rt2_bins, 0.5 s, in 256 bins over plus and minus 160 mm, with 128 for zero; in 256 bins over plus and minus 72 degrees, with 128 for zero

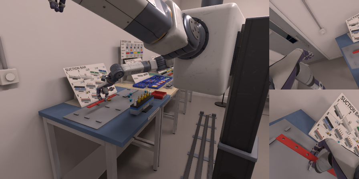R 620 67 926, 2 0 -100, 98 19 2, 17, tips 15 31 124, 24 62 125, 7 62 125, -10 43 56, -22 42 51. L 354 353 1378, 0 0 -100, -88 -48 0, 96, tips 15 12 123, 21 -106 124, 4 -106 125, -13 -107 122, -28 -104 102. Base. Camera -115 624 1257, 62 -74 -28, -77 -64 1

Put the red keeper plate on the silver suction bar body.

0 67 63 153 128 128 128 250 128 128 128 128 128 128 128 128 128 128 128 128 128 128 128 128 128 128 128 128 128 0 128 128 128 128 128 128 128 128 128 128 128 128 128 128 128 128 128 128
